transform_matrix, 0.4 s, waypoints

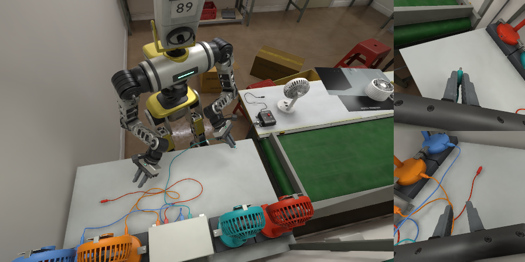R 282 -362 86, 21 -73 -65, -96 -27 -1, 27. L 360 119 93, 73 20 -66, 41 -89 18, 10. Base. Camera 623 -293 885, -45 32 -83, 55 84 2
right matrix: 0.169 -0.962 0.212 0.282 -0.632 -0.271 -0.726 -0.362 0.756 -0.011 -0.654 0.086; gripper: 0.027
left matrix: 0.553 0.411 0.725 0.360 0.401 -0.894 0.201 0.119 0.731 0.179 -0.659 0.093; gripper: 0.010
base: 0.000 0.000 0.000

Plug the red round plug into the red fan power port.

right matrix: -0.141 -0.979 -0.147 0.256 -0.653 0.203 -0.730 -0.490 0.744 -0.007 -0.668 0.064
left matrix: 0.646 -0.074 0.760 0.467 0.129 -0.970 -0.204 -0.003 0.753 0.230 -0.617 0.089; gripper: 0.000
